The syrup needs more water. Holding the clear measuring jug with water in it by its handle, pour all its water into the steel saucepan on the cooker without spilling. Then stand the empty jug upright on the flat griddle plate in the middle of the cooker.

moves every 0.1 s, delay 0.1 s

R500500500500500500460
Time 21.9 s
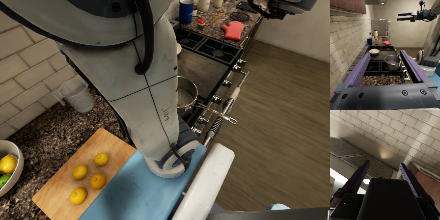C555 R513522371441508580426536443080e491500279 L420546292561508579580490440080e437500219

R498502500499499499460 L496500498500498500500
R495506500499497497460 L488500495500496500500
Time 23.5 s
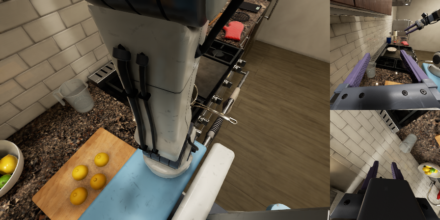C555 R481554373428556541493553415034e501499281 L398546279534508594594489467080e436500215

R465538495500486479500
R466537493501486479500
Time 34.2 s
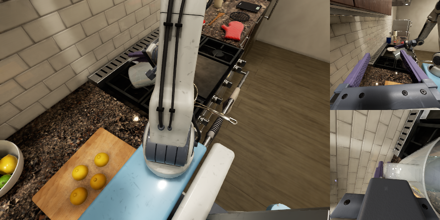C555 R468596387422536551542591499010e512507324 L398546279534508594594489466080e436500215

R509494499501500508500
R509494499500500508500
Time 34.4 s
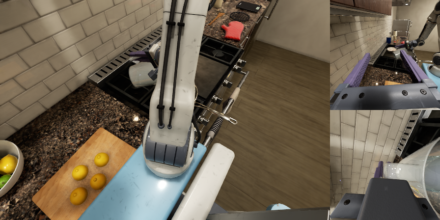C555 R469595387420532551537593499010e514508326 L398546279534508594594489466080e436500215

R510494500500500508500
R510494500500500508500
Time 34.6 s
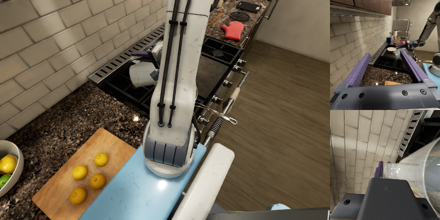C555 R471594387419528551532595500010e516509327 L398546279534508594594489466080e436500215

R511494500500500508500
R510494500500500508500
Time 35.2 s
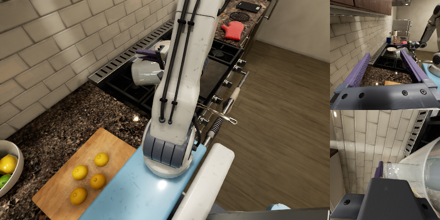C555 R476592387416517551520598500010e520512331 L398546279534508594594489466080e436500215

R511493500500500509500
R512492499500500509500
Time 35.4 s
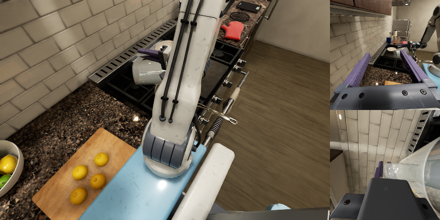C555 R477591387415513551515599500010e522513332 L398546279534508594594489466080e436500215

R514492499500500509500
R515492500500500510500
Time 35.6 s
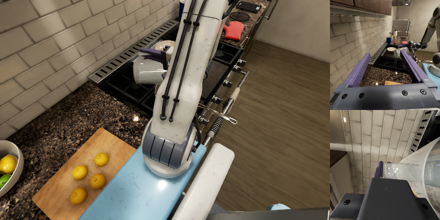C555 R480590387414508551509600500010e525515334 L398546279534508594594489466080e436500215

R517491500500500511500
R518491500500500513500
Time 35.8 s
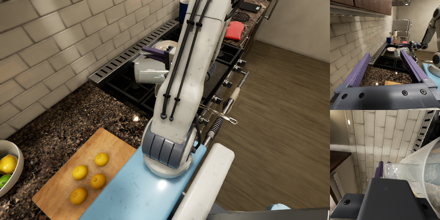C555 R482588387414503551503600500010e528517335 L398546279534508594594489466080e436500215

R520490500500500514500
R521490500500500514500
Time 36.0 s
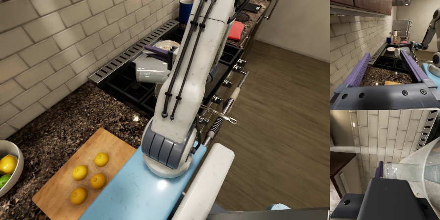C555 R485587387414497551496600500010e531519336 L398546279534508594594489466080e436500215

R521491500500500513500
R518493500500501511500
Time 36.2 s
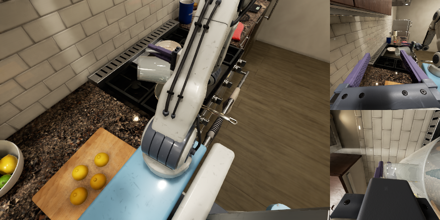C555 R488586387414492551490600500010e532520337 L398546279534508594594489466080e436500215

R513495499501500509500
R508497499
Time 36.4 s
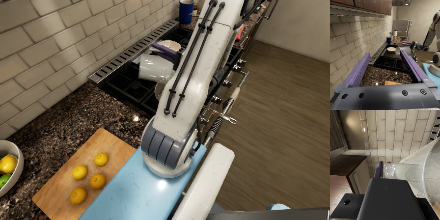C555 R492584387415485551482598500010e536523339 L398546279534508594594489466080e436500215

hold
R502499500500500501500
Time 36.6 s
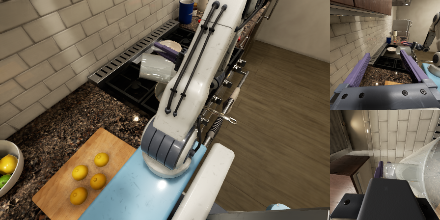C555 R493584387416482551479598501010e537524339 L398546279534508594594489466080e436500215

hold
hold
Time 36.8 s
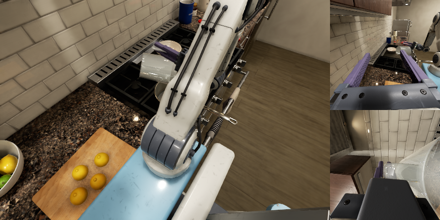C555 R493584387416481551479598501010e537524339 L398546279534508594594489466080e436500215

hold
R499500502500499498500
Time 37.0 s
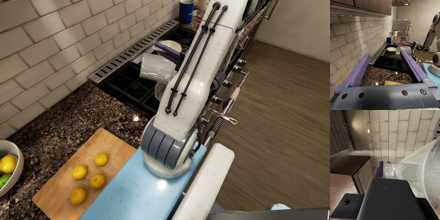C555 R493584387416481551479598501010e537524339 L398546279534508594594489466080e436500215

R498501503500498495500
R497502505500497489500
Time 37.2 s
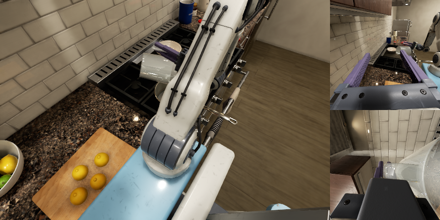C555 R493584387416482551480598500010e537524339 L398546279534508594594489466080e436500215

R496503507500496485500
R496504509501495480500
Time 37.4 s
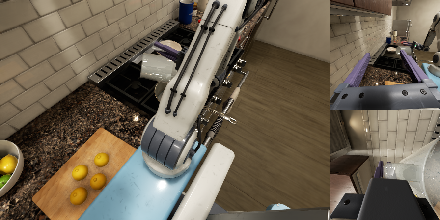C555 R492584388414487549485599500010e535522337 L398546279534508594594489466080e436500215

R497506511501494478500
R499507512502494476500
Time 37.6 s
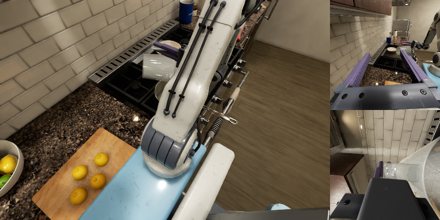C555 R492585389411497546496600500010e533519335 L398546280534508594594489466080e436500215

R501507513502494476500
R503506515502494475500
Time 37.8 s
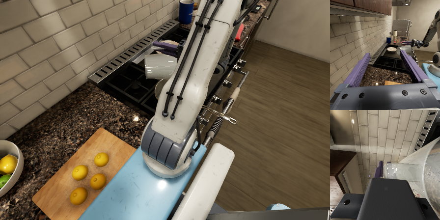C555 R492586391410506544506600501010e531517334 L398546279534508594594489466080e436500215

R505507517503495475500
R507507518503495475500
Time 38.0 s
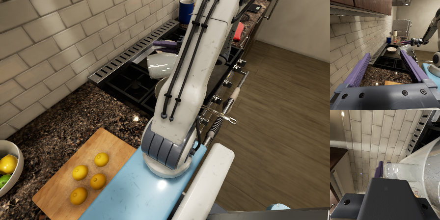C555 R492587393410517541520598502010e529515332 L398546279534508594594489466080e436500215

R508508519504496475500
R510509521504496475500
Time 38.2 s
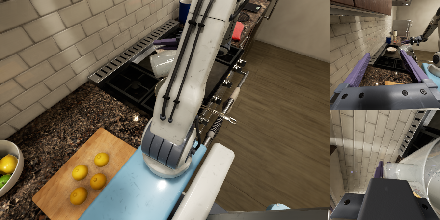C555 R493589397413532538537593505010e526513330 L398546279534508594594489466080e436500215

R512511522505496475500
R514513523505496475500
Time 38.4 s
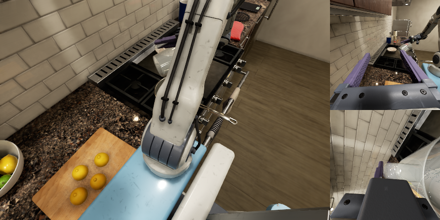C555 R495590400418543537549587508010e524512329 L398546279534508594594489466080e436500215

R515516524505496475500
R516518525505496475500
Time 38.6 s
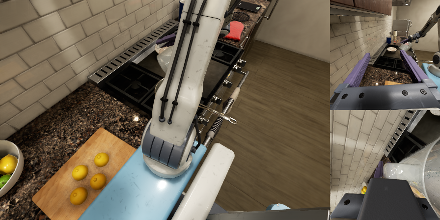C555 R496592403422551536558581511010e523512329 L398546279534508594594489466080e436500215

R518521525506495475500
R519524526506495476500
